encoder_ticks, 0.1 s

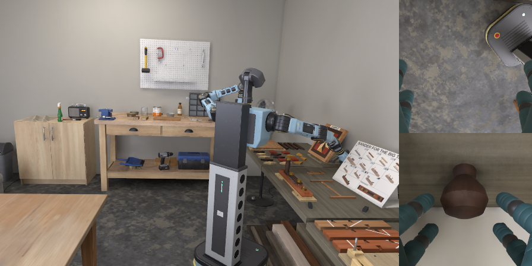R joints 76 39 -102 40 -122 46 159, 679 -514 50, 45 -47 -76, 72 70 -1, 60, tips 18 -38 131, 19 38 131, -19 39 131, -19 -38 131. L joints 116 62 -85 113 113 -110 105, 389 247 353, 0 0 -100, -65 -76 0, 112, tips 18 66 131, 19 -66 131, -19 -66 131, -19 66 131. Torso joints 681. Base. Camera -1463 -896 660, 75 63 -21, 65 -76 4
2912,2487,890,2498,662,2572,3860,60,18,-38,131,19,38,131,-19,39,131,-19,-38,131,3367,2755,1085,3339,3337,792,3246,112,18,66,131,19,-66,131,-19,-66,131,-19,66,131,681,0,0,2048

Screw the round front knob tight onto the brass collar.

2912,2487,889,2501,659,2573,3865,60,18,-39,131,19,38,131,-19,39,131,-19,-39,131,3367,2755,1085,3339,3337,792,3246,111,18,66,131,19,-66,131,-19,-66,131,-19,66,131,681,0,0,2048
